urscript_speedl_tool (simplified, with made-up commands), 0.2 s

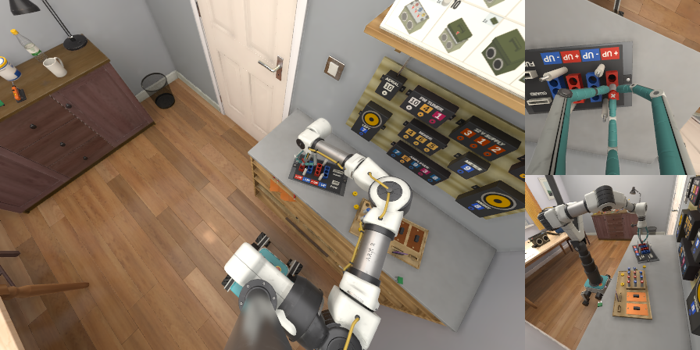R 218 977 505, -2 100 4, -58 -4 81, 17, tips 0 -14 199, 13 8 199, -13 8 199. Base. Camera 1045, 0 92 40, 100 0 0

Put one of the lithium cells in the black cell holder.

speedl(in_tool([0.000, 0.000, 0.000, 0.00, 0.00, 0.00]), a=5)
rq_move(223)
set_thumb([0.000, -0.006, 0.000])
set_index([0.017, 0.005, 0.000])
set_middle([-0.017, 0.005, 0.000])
set_base([0.000, 0.000, 0.00])
